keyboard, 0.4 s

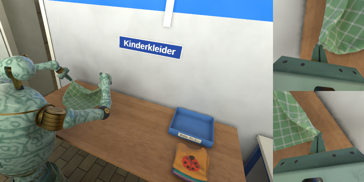R -239 705 1204, -17 78 60, 71 -32 63, 2. L -602 720 1369, 47 82 32, -38 52 -77, 2. Base. Camera 1665, 3 51 86, 100 -6 0

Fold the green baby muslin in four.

R> x1 L> d12 f43 w4 i2 q1 j1 x2
